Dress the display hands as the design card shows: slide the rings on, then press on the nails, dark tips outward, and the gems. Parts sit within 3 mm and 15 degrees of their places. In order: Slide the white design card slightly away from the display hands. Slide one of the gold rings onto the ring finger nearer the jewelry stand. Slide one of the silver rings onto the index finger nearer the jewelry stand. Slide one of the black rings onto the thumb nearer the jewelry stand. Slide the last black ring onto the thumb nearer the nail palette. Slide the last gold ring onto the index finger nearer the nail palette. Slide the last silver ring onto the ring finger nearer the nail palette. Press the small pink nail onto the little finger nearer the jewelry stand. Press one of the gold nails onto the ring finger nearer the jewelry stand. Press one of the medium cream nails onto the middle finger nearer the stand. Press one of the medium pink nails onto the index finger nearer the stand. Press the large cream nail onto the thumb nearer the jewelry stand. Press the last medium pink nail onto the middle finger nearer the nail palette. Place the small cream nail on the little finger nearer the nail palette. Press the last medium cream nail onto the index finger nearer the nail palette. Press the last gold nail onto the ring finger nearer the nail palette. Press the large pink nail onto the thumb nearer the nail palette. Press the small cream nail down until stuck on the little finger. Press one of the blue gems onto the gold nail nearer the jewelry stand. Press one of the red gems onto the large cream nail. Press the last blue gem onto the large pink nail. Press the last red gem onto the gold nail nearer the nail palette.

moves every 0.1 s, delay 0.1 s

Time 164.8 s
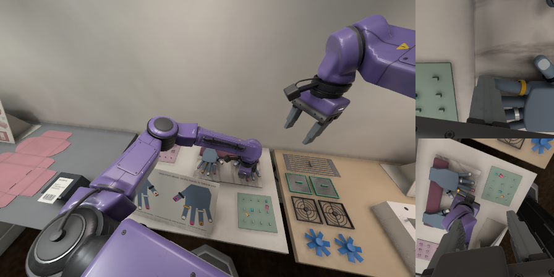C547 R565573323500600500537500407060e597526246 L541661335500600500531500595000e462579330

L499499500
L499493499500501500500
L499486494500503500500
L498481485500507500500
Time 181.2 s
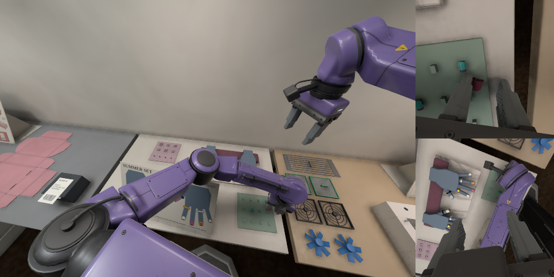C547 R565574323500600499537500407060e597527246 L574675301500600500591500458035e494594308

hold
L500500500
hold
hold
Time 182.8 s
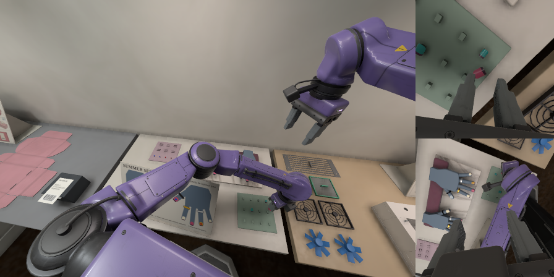C547 R565574323500600499537500407060e597527246 L574668302500600500591500541028e494588310

L502505502500454500500e505499496
L500506501499455500500e502500498
L500505500499464500500
L500503501500475500500
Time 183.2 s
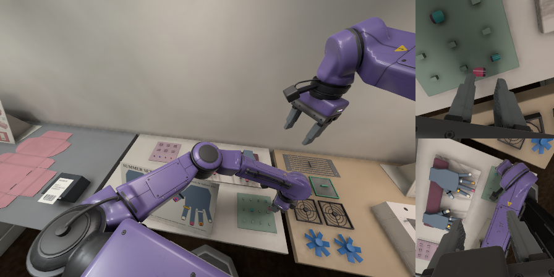C547 R565574323500600499537500407060e597527246 L575670302500600500556500583028e496587309

L500502501500487500500
hold
hold
hold
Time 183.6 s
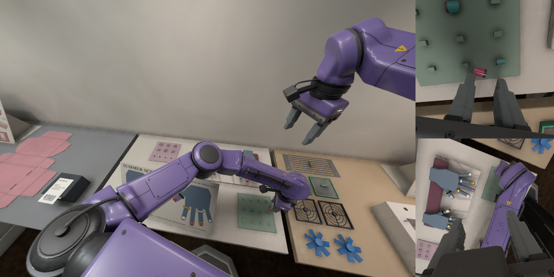C547 R565574323500600499537500407060e597527246 L575671303500600500542500591028e496586308

L500480499
L500460499e496476508
L500446500e494469510
L499450500e494473509
L499466500e497482504
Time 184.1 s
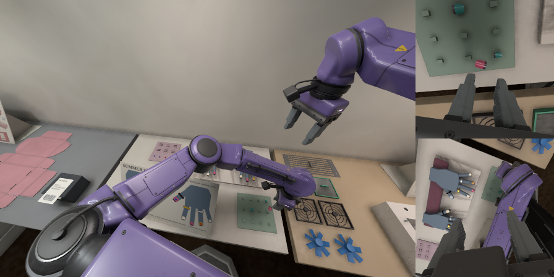C547 R565574323500600499537500407060e597527246 L575660302501600500542500591028e495580311

L500483500e499493502
Le501498499
hold
hold
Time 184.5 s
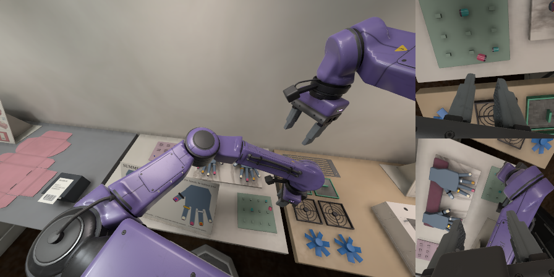C547 R565574323500600499537500407060e597527246 L575652303500600500542500591028e494575312

L499520498500499500500
L498539496500498500496
L497553494e506529493
L498549495501498500500e506529492
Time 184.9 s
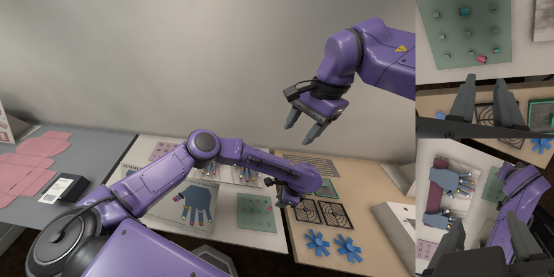C547 R565574323500600499537500407060e597527246 L575657302500600500541500591024e495578311

L499533496
L499516498
hold
hold
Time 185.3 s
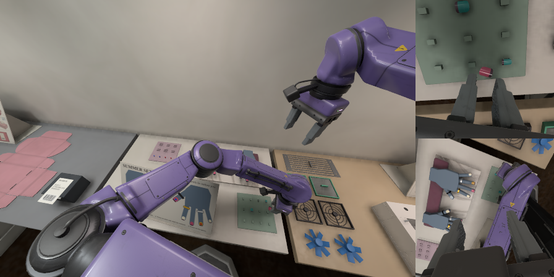C547 R565574323500600499537500407060e597527246 L574670300500600500540500592024e496585309

hold
L500504501
L500508501499500500500
L500511500
